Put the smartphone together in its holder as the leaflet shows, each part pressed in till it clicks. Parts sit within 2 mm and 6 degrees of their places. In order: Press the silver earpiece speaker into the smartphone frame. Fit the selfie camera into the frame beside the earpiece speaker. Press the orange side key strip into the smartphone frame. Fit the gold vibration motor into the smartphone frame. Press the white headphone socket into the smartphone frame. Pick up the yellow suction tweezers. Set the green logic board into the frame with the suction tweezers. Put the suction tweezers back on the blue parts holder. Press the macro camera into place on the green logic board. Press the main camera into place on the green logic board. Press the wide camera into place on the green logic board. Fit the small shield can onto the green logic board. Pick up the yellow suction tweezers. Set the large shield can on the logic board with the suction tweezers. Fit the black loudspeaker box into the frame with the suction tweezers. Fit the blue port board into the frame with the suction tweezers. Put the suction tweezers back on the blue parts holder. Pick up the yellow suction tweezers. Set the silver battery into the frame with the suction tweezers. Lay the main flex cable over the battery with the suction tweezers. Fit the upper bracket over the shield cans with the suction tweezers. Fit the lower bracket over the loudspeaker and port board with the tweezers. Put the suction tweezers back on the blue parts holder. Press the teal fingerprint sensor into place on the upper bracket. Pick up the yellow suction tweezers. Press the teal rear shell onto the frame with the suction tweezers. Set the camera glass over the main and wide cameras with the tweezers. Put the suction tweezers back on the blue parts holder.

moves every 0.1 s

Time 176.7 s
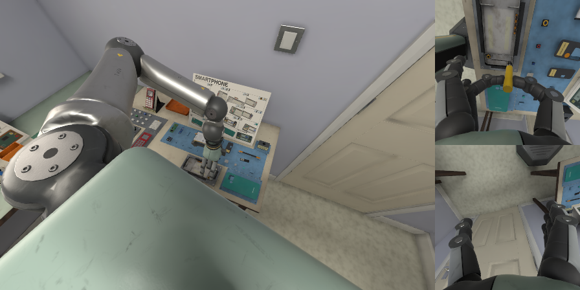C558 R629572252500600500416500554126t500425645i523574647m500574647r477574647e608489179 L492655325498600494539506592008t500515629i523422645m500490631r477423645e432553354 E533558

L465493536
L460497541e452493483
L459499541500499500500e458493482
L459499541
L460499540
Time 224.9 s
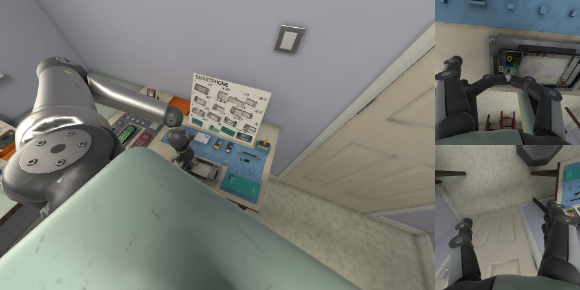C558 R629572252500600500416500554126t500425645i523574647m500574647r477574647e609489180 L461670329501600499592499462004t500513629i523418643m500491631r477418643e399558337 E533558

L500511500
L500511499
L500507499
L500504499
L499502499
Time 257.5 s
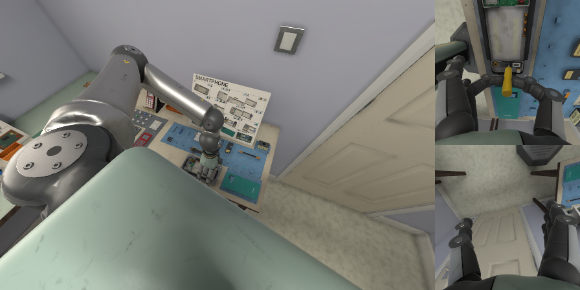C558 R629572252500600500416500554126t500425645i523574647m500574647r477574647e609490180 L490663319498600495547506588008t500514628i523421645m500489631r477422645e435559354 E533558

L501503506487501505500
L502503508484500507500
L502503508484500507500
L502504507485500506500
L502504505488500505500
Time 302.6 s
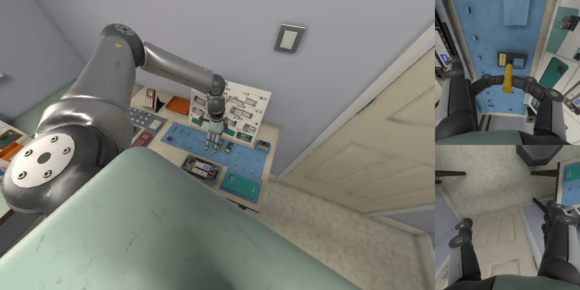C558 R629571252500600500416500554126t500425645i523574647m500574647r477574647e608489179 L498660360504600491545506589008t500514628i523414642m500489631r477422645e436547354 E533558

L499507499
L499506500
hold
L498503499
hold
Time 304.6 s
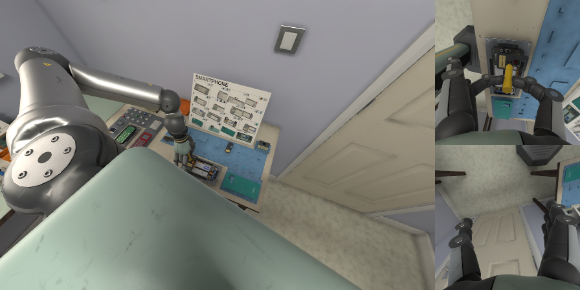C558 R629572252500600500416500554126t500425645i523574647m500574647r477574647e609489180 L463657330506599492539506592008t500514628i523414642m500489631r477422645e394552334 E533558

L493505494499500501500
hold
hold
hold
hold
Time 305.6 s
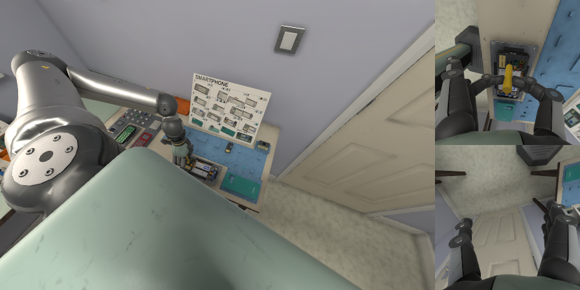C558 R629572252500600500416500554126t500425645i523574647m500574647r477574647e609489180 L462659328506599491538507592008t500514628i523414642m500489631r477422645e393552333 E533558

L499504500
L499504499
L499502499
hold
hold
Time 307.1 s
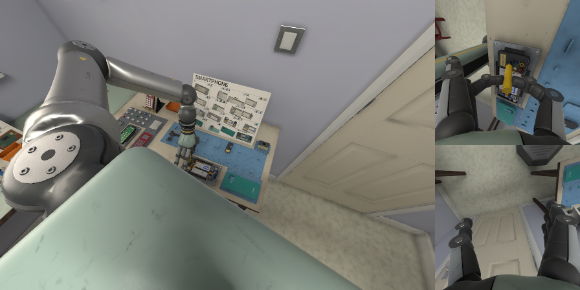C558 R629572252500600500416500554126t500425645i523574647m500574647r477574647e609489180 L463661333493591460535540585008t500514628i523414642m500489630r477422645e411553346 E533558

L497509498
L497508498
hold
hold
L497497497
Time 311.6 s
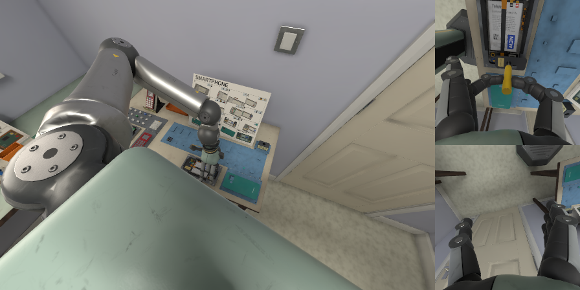C558 R629572252500600500416500554126t500425645i523574647m500574647r477574647e609490179 L493658320504600494539504592008t500514627i523414642m500488631r477422645e431555353 E533558

L493506489
hold
hold
hold
L500500499
L500501499500499499500
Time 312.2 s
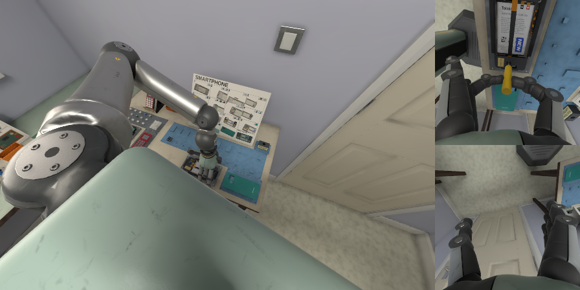C558 R629572252500600500416500554126t500425645i523574647m500574647r477574647e609490179 L491660316504600493538505592008t500514627i523414642m500488631r477422645e431556353 E533558

L499502499
L499504500
L499504500
L499503500
L499502499
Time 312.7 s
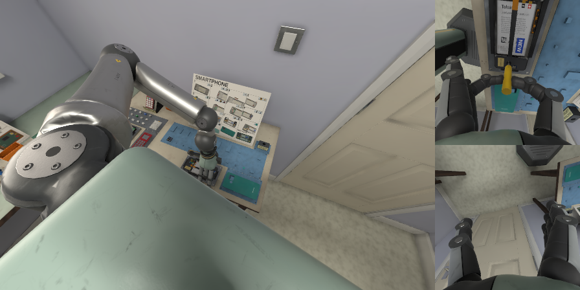C558 R629572252500600500416500554126t500425645i523574647m500574647r477574647e609490179 L491662316505600493538505593008t500513627i523414642m500488631r477422645e430557353 E533558

hold
hold
L499501500
L499501500499500501500
L500502503494500503500
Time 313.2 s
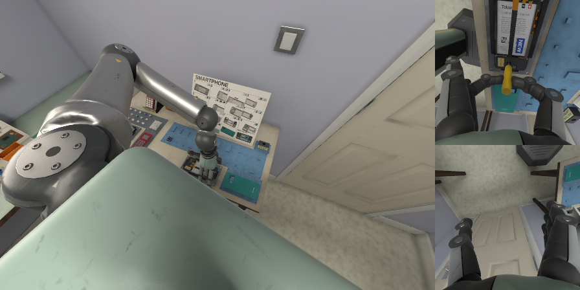C558 R629572252500600500416500554126t500425645i523574647m500574647r477574647e609490180 L491662317504600492538506592008t500513627i523414642m500488631r477422645e430557353 E533558

L502503507488500505500
L503503509485501506500
L503504509484501507500
L502504508486500506500
L501504505488499505500
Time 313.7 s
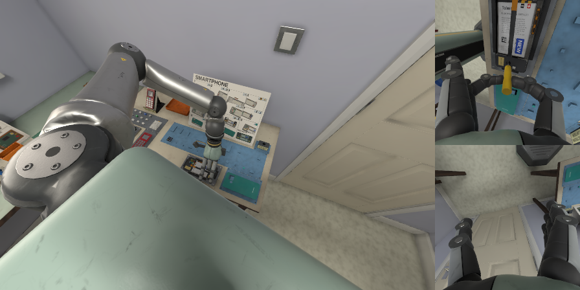C558 R629572252500600500416500554126t500425645i523574647m500574647r477574647e609490180 L492662321493594466536534587008t500513627i523414642m500488631r477422645e434557354 E533558

hold
L498504499498500501500
L497507498
L496510498
hold
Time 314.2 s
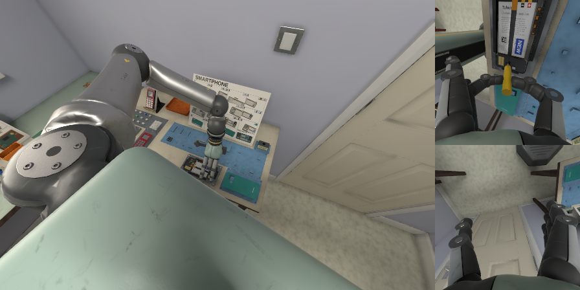C558 R629572252500600500416500554126t500425645i523574647m500574647r477574647e609490180 L492663321492592462535538586008t500513626i523414642m500487630r477422645e436558355 E533558

hold
L497507498
hold
L497504498
L498497498
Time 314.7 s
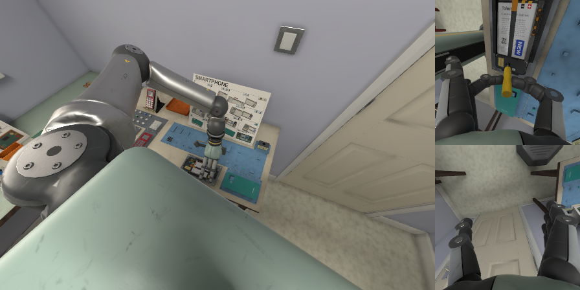C558 R629572252500600500416500554126t500425645i523574647m500574647r477574647e609490180 L492663321492592462535538585008t500513627i523414642m500488631r477422645e436558354 E533558

L500490499
L507481503
L517477508502500499500e511485503
L530482515504501498500e523487504
L542489522506501497500e533491504
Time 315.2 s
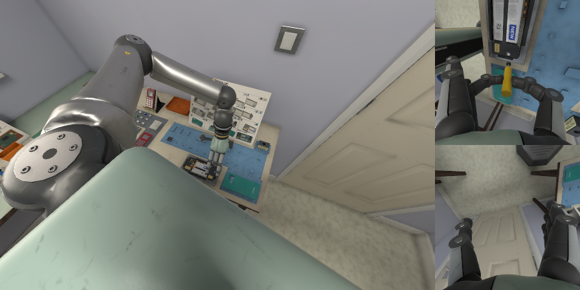C558 R629572252501600500416500554126t500425645i523574647m500574647r477574647e609489179 L502655326494594466536534587008t500513627i523414642m500488631r477422645e441553355 E533558

L548494525508500497500
L549496527509500497500
L548497527508500496500
L547497526508500496500
L548497526509500496500
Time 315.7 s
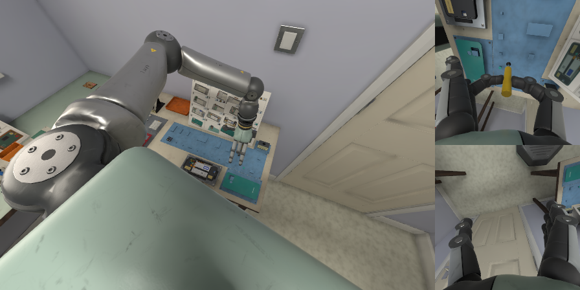C558 R629572252500600500416500554126t500425645i523574647m500574647r477574647e609489179 L528653341499598480538519591008t500513627i523414642m500488631r477422645e461551355 E533558

L548498526509500496500e541495493
L549498527509500496500
L548499526508500496500
L545502523505500497500
L541504519503500498500
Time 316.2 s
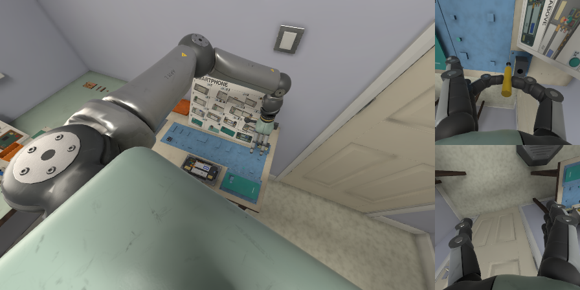C558 R629572252500600500416500554126t500425645i523574647m500574647r477574647e608489179 L552653354504600491538506592008t500513627i523414642m500488631r477422645e483551350 E533558

L532503514502500499500
L520503509
L509501504
hold
hold
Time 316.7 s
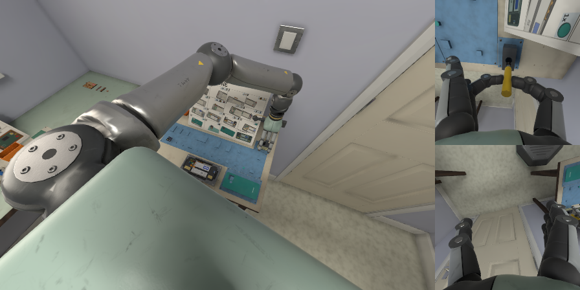C558 R629572252500600500416500554126t500425645i523574647m500574647r477574647e608489179 L562654359505600493538505592008t500513627i523414642m500488631r477422645e494553345 E533558

hold
L498504499501500500500
L498509499501500501500
L498512499
L498513500
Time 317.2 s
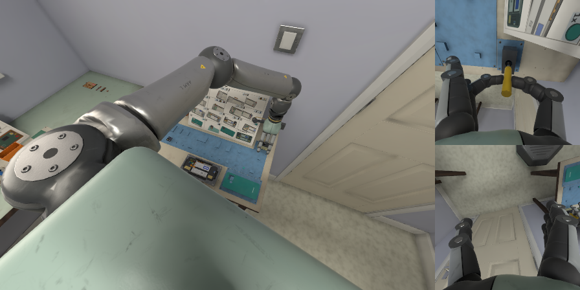C558 R629572252500600500416500554126t500425645i523574647m500574647r477574647e608489179 L562659359504600494538505592008t500513627i523414642m500488631r477422645e495555344 E533558

L498513500
L498510500
L498508499
L499507499
L499507499
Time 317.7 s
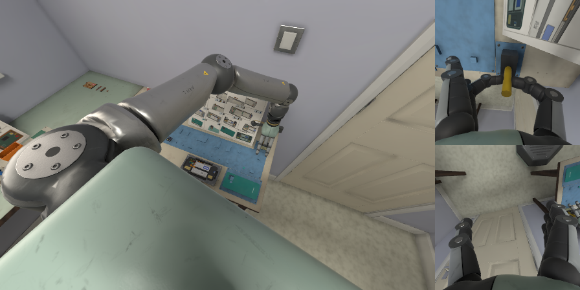C558 R629572252500600500416500554126t500425645i523574647m500574647r477574647e608489179 L562664359504600494538505592008t500513627i523414642m500488631r477422645e496559343 E533558

L499506500
L498504500
L498503499
hold
hold
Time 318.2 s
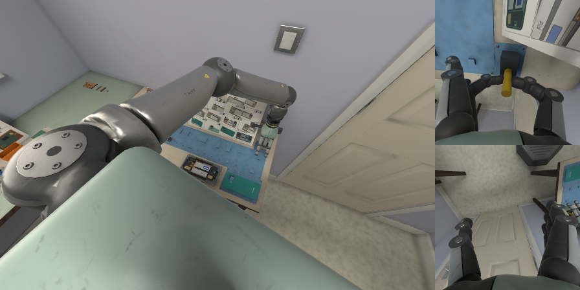C558 R629572252500600500416500554126t500425645i523574647m500574647r477574647e608489179 L562667359504600494538504592008t500513627i523414642m500488631r477422645e497560342 E533558

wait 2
Lt500486491m500526480
Lt500495498i500499500m500511495
Lt500501500m500501500
Lm500499500
Lt500501500
Lm500499499
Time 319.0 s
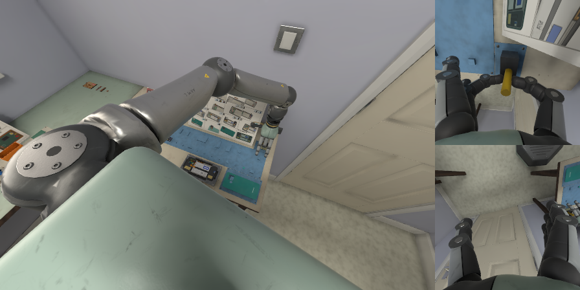C558 R629572252500600500416500554126t500425645i523574647m500574647r477574647e608489179 L562666359504600494538504592011t500515627i523413641m500486632r477422645e497560342 E533558

Lt500503500i500499500m500497499r500498499
Lt500508501i500494496m500493499r500491495
Lt500511501i500490493m500491499r500483491
Lt500507501i500494496m500494499
Lt500503501i500490492m500498500r500488492
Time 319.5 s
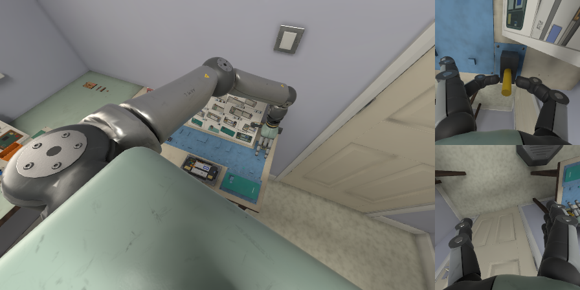C558 R629572252500600500416500554126t500425645i523574647m500574647r477574647e608489179 L562666359504600494538504592027t500523628i523406637m500479631r477408638e497560342 E533558

Lt500500501i500492494r500490492
Li500494495
Li500496496r500494495
Lt500499500i500498498
hold
Lr500499499
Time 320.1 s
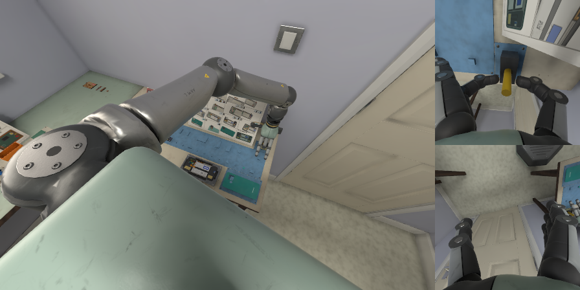C558 R629572252500600500416500554126t500425645i523574647m500574647r477574647e608489179 L562666359504600494538504592026t500523629i523400632m500479631r477398630e497560342 E533558

L498497500i500496496
L498488500
L498476500
L498467499
L495464497t500499500i500497497m500502500
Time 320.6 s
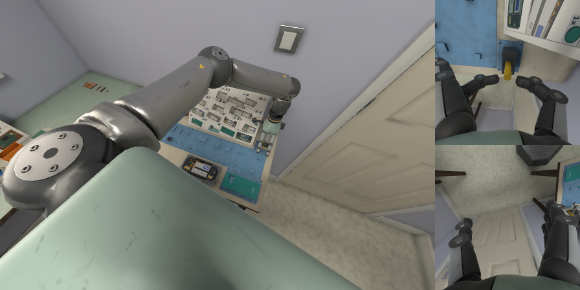C558 R629572252500600500416500554126t500425645i523574647m500574647r477574647e608489179 L562656359504600494538504592026t500523629i523400632m500479631r477398629e494555344 E533558

L483474490t500495500m500505500
L471488483500501501500m500505500e473488513
L464500476500508500500m500505500e470492515
L463505472500516499500t500497500
L470510472501526499500t500497498i500498498m500507496r500502502
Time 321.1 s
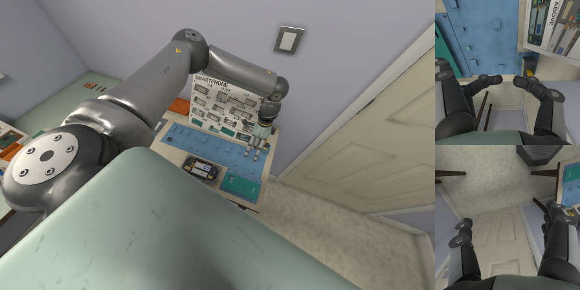C558 R629572252500600500416500554126t500425645i523574647m500574647r477574647e609489179 L546653347504600495554503584016t500518629i523401632m500485631r477398629e480548351 E533558

L478515472502535500500t500501500i500497497m500501500r500499500
L487514476502538500500t500500499m500501500
L491515478502538499500t500500501i500497498m500497502
L492515478502538499500m500498501
L491515478502539500500i500496496
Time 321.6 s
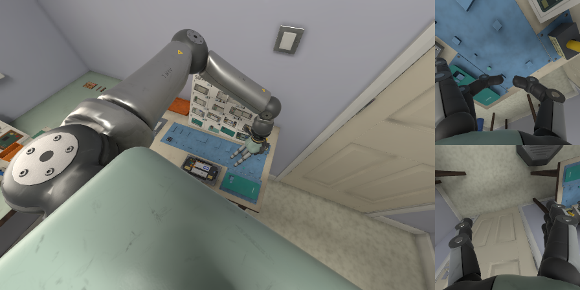C558 R629572252500600500416500554126t500425645i523574647m500574647r477574647e609490179 L540662335502600497596499528014t500517629i523400631m500485631r477398630e479549351 E533558

L491514479502538500500t500499500
L491515480501537500500e513499495
L489515482501535500500e507506497
L488514486501529500500e499513500
L485514493501519500500e494513502
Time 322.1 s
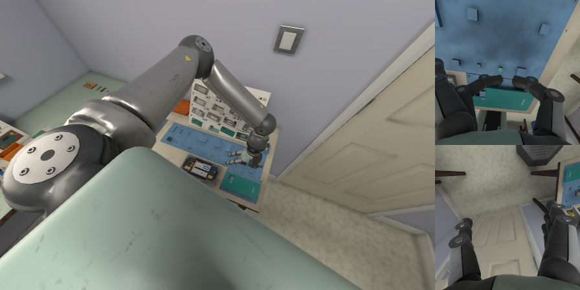C558 R629572252500600500416500554126t500425645i523574647m500574647r477574647e608489179 L536669326500600499595500470014t500517629i523398629m500485631r477399630e483551350 E533558

L484511500501510500500e491511503
L489506502e491508503
hold
hold
hold
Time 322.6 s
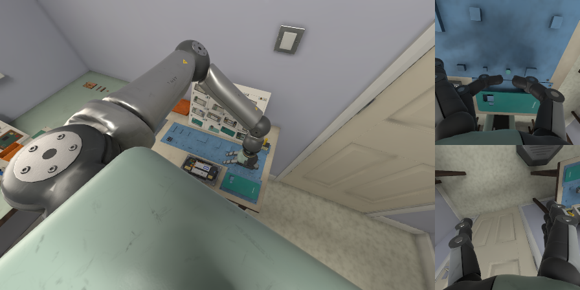C558 R629572252500600500416500554126t500425645i523574647m500574647r477574647e609489179 L532672326500600499592500462014t500517629i523398629m500485631r477399630e480554351 E533558

hold
hold
L498506500
L498511499
L499510499
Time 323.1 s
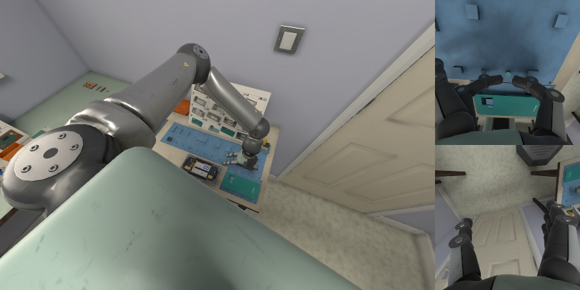C558 R629572252500600500416500554126t500425645i523574647m500574647r477574647e609489179 L532675326500600499592500462014t500517629i523398629m500485631r477399630e480556351 E533558

L499507500
L499505500
L499503499
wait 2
Lt500498500m500502500r500499499
Lt500495500m500505500
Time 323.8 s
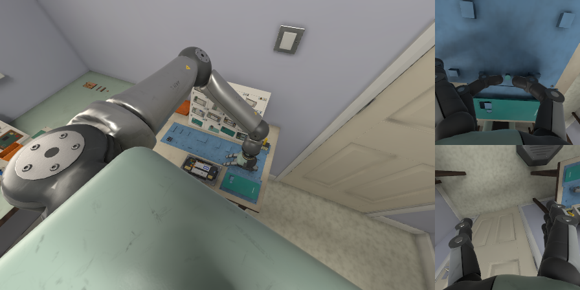C558 R629572252500600500416500554126t500425645i523574647m500574647r477574647e609489179 L532677326500600499592500462013t500517629i523398629m500485631r477399630e481558350 E533558

hold
Lt500496500m500505500
Lt500496500m500505500
Lt500499500m500502500
Lt500500499i500501501m500503498r500499499
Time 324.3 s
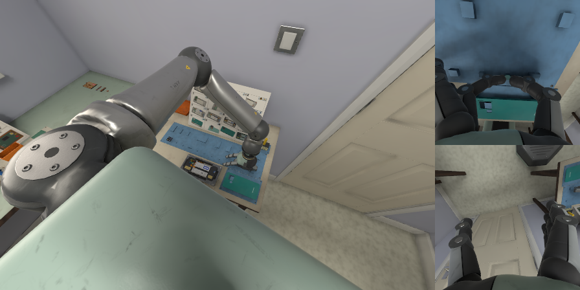C558 R629572252500600500416500554126t500425645i523574647m500574647r477574647e609489179 L532677326500600499592500462005t500512630i523398629m500490632r477399631e481558350 E533558

Lt500498498i500504504m500506496r500502502
Li500506505r500505504
Lt500496498i500506505m500506497r500506505
Li500506505r500506505
Li500506505r500505504
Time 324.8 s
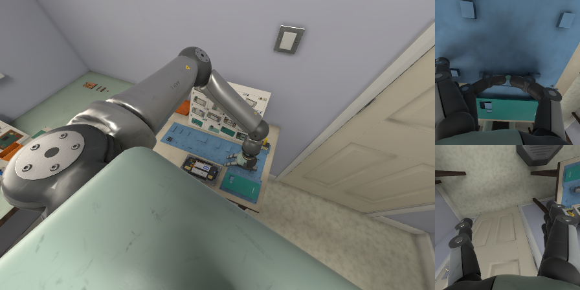C558 R629572252500600500416500554126t500425645i523574647m500574647r477574647e609489179 L532677326500600499592500462005t500513629i523404634m500490631r477405636e481558350 E533558

Li500507505
L499499500
L499495500i500502501
L498489500i500503502
L492481500i500504503
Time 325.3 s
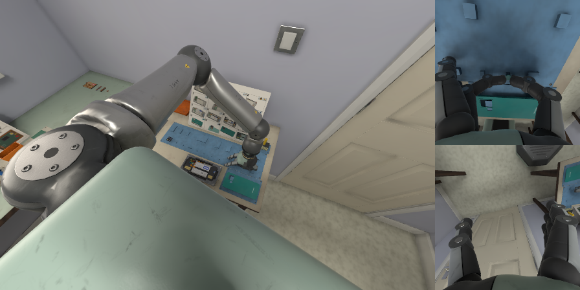C558 R629572252500600500416500554126t500425645i523574647m500574647r477574647e609489179 L532676326500600499592500462005t500513629i523410639m500490631r477408638e480556351 E533558

L483475500
L468478501i500502501
L455485501i500498499e457492511
L445493502e445502510
L441498502i500499499e440505507
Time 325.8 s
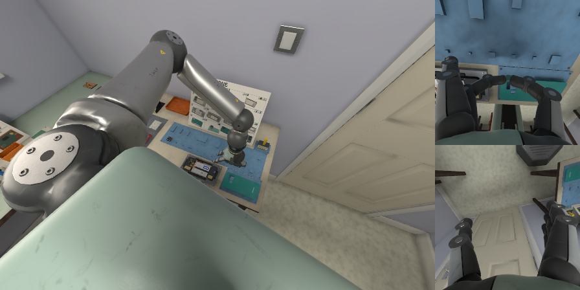C558 R629572252500600500416500554126t500425645i523574647m500574647r477574647e608489179 L513666327500600500592499462005t500513629i523411640m500491631r477408638e461551355 E533558

L439500502i500498499e434510501
L440500501e432509496
L441500501i500501500e428511489
L442500501i500501500e429508482
L444502501e431509475
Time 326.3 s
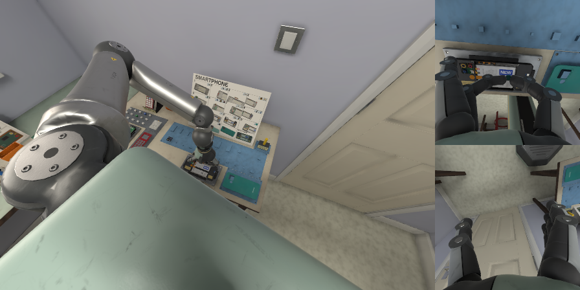C558 R629572252500600500416500554126t500425645i523574647m500574647r477574647e609489179 L482666327501600499592499462004t500513629i523412640m500491631r477408638e423556351 E533558

L448504501i500503502
L460506501t500496497i500505503
L475507501
L488505501i500502501
hold
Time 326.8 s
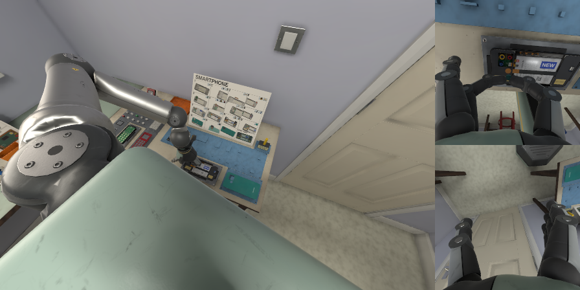C558 R630572252500600500416500554126t500425645i523574647m500574647r477574647e609489180 L464669328501600499592499462004t500513629i523416642m500491631r477408638e402557340 E533558

Li500501500
hold
hold
hold
L500499499
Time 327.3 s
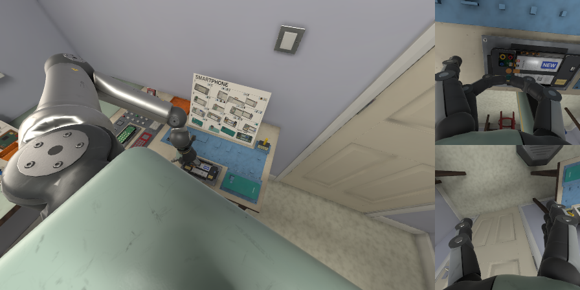C558 R629572252500600500416500554126t500425645i523574647m500574647r477574647e609489180 L464669328501600500592499462004t500513629i523417643m500491631r477408638e402557340 E533558

L501499499
hold
hold
hold
L499506498
L499511498
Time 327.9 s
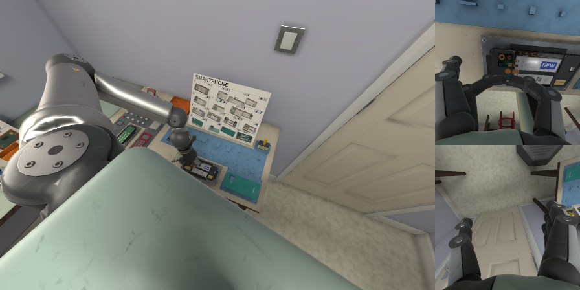C558 R629572252500600500416500554126t500425645i523574647m500574647r477574647e609489179 L464669328501600500592499462004t500513629i523417643m500491631r477408638e403558340 E533558

L499510499
L500507500
L500505499e502505500
Le499507497
L499501499500500500500
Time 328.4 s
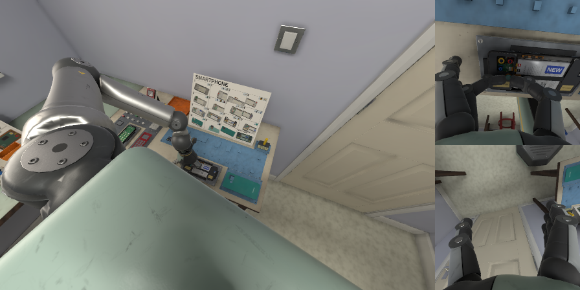C558 R629572252500600500416500554126t500425645i523574647m500574647r477574647e609489179 L464674327501600499592499462004t500513629i523417643m500491631r477408638e403560340 E533558

hold
hold
hold
Lt500498499m500503499
Lt500501500m500501500
Lm500499500
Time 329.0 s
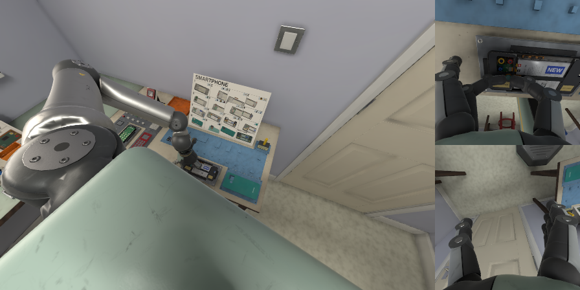C558 R629572252500600500416500554126t500425645i523574647m500574647r477574647e609489179 L464674327501600499592499462005t500513629i523417643m500491631r477408638e403561340 E533558

hold
Lt500502500m500498500
Lt500503500i500493496m500496500r500496497
L500499500t500502500i500488493m500496500r500494495
Li500485490r500492493
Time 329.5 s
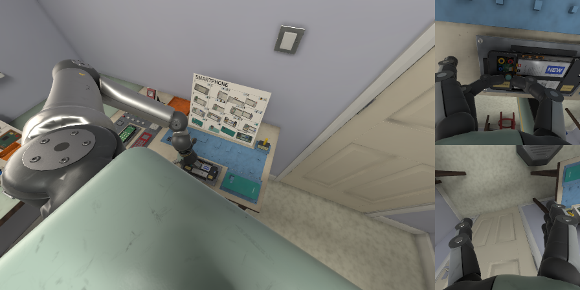C558 R629572252500600500416500554126t500425645i523574647m500574647r477574647e609489179 L464674327501600499592499462011t500516629i523409638m500487631r477406636e403561340 E533558

Li500488491r500492494
Li500491493r500492493
hold
hold
L500495499i500499499
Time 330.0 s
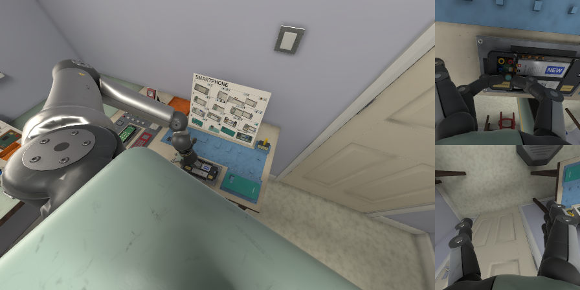C558 R629572252500600500416500554126t500425645i523574647m500574647r477574647e609489179 L464674327501600499592499462012t500516629i523398630m500486631r477398629e403561340 E533558

L500489499t500501500m500499500
L505480501500498500500t500505500m500495500
L513475503499495500500t500507500m500493500
L528477508499487500500
L543482512499479500500
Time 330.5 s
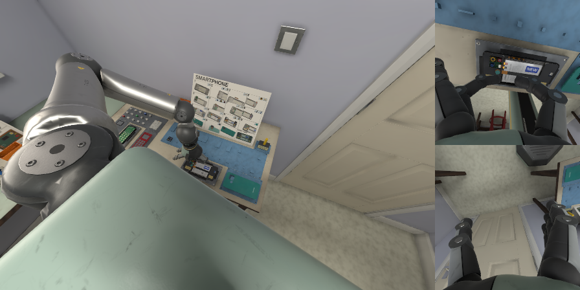C558 R630572252501600500416500554126t500425645i523574647m500574647r477574647e610489180 L473664330501600499597499475024t500521629i523398629m500480631r477398629e407558343 E533558

L551488514499474501500e552496527
L554490514499471501500
L554490514500470501500t500501500
L553491514500470501500
L553491514500470501500
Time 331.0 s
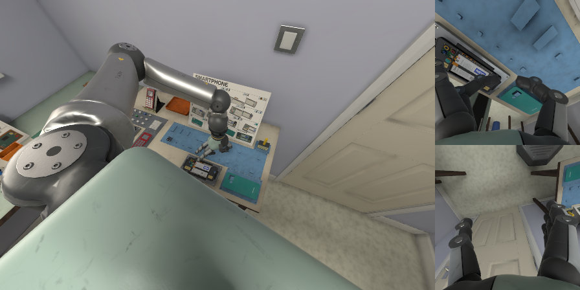C558 R629572252500600500416500554126t500425645i523574647m500574647r477574647e609489179 L501658339500600498596501529026t500523629i523398629m500479631r477398629e434557354 E533558

L553491514500471501500
L553491514500471501500e551498503
L554491515500470500500e552489501
Re500499503 L553490515500471500500e551490497
L552490515500471501500e551491493
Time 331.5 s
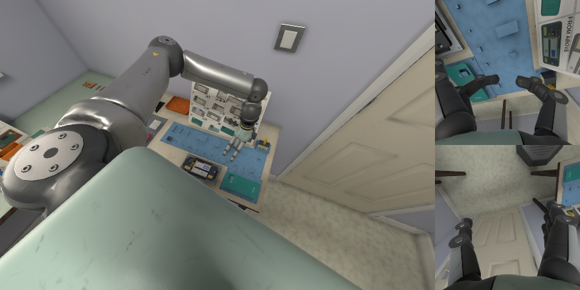C558 R629571252500600500416500554126t500425645i523574647m500574647r477574647e608490179 L531653347499600496566504575026t500523629i523398629m500479631r477398629e462555355 E533558

L552492516500474501500e553492489
L551495517500478500500e553492486
L549498518501484500500e552494481
L543501518501490500500e549500479
L533502514
